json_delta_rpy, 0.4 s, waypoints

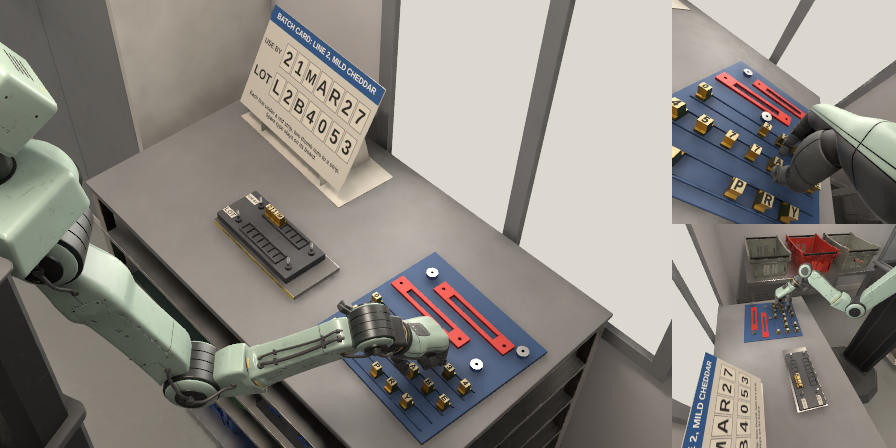R 405 -484 831, 0 0 -100, 85 -53 0, 9, tips 20 36 149, 21 76 151, 8 52 90, -13 48 79. Camera -517 -743 2249, 62 28 -73, 42 -91 0

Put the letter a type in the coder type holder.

{"arm": {"position": {"x": 0.4, "y": -0.5, "z": -11.7}, "rotation": {"roll": -0.1, "pitch": -0.1, "yaw": 0.0}, "grip": 0.09, "thumb": {"thumb_x": 0.1, "thumb_y": 0.0, "thumb_z": 0.0}, "index": {"index_x": -0.1, "index_y": -0.2, "index_z": -0.1}, "middle": {"middle_x": 0.0, "middle_y": 0.0, "middle_z": -0.4}, "ring": {"ring_x": 0.0, "ring_y": 0.2, "ring_z": -0.4}}}
